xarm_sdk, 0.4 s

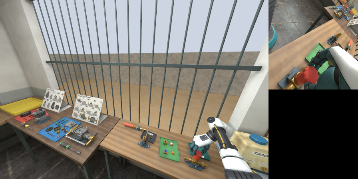R 477 -474 121, 1 0 -100, 15 99 0, 33, tips 15 21 124, 24 70 126, 6 70 125, -10 40 63, -21 39 57. Base. Camera 89 -13 735, 93 -7 -35, -7 -100 0
arm.set_servo_cartesian([477.3, -474.2, 120.8, 179.8, 0.4, 171.7])
arm.set_gripper_position(296)
arm.move_thumb(15.2, 21.3, 124.3)
arm.move_index(24.2, 69.9, 125.5)
arm.move_middle(6.5, 69.6, 125.5)
arm.move_ring(-9.8, 39.8, 63.2)
arm.move_little(-20.9, 39.3, 56.9)
base.move(0.0, 0.0, 0.0)

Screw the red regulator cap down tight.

arm.set_servo_cartesian([476.3, -475.1, 120.7, 180.0, 0.1, 144.2])
arm.set_gripper_position(165)
arm.move_thumb(19.0, 56.3, 111.9)
arm.move_index(21.1, 50.9, 119.5)
arm.move_middle(5.2, 50.7, 117.6)
arm.move_ring(-9.7, 39.9, 59.7)
arm.move_little(-20.8, 39.3, 54.1)
base.move(-0.1, 0.0, 0.0)
